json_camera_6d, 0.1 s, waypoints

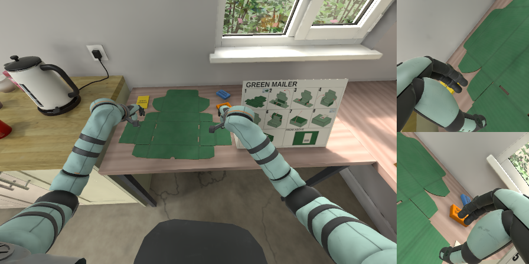R 100 -49 626, -1 41 91, -6 -91 41, 47, tips 13 10 104, 18 70 105, 4 69 105. L -262 -56 658, 3 49 87, -11 87 -49, 47, tips 13 -10 104, 18 -70 105, 4 -69 105. Base. Head 4 46. Camera 1406, -1 -63 -78
{"right": {"position": [0.100, -0.049, 0.626], "rotation": [-0.998, 0.054, -0.033, -0.063, -0.910, 0.411], "gripper": 0.047, "thumb": [0.013, 0.010, 0.104], "index": [0.018, 0.070, 0.105], "middle": [0.004, 0.069, 0.105]}, "left": {"position": [-0.262, -0.056, 0.658], "rotation": [0.994, 0.078, -0.076, -0.105, 0.866, -0.488], "gripper": 0.047, "thumb": [0.013, -0.010, 0.104], "index": [0.018, -0.070, 0.105], "middle": [0.004, -0.069, 0.105]}, "base": [0.000, 0.000, 0.000], "head": [0.073, 0.807]}

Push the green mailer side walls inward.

{"right": {"position": [0.093, -0.059, 0.668], "rotation": [-0.999, 0.034, -0.024, -0.041, -0.891, 0.452], "gripper": 0.037, "thumb": [0.013, 0.015, 0.104], "index": [0.018, 0.064, 0.105], "middle": [0.004, 0.063, 0.105]}, "left": {"position": [-0.285, -0.066, 0.691], "rotation": [0.994, 0.079, -0.078, -0.106, 0.875, -0.473], "gripper": 0.036, "thumb": [0.013, -0.016, 0.104], "index": [0.018, -0.064, 0.105], "middle": [0.004, -0.063, 0.105]}, "base": [0.000, 0.000, 0.000], "head": [0.073, 0.807]}
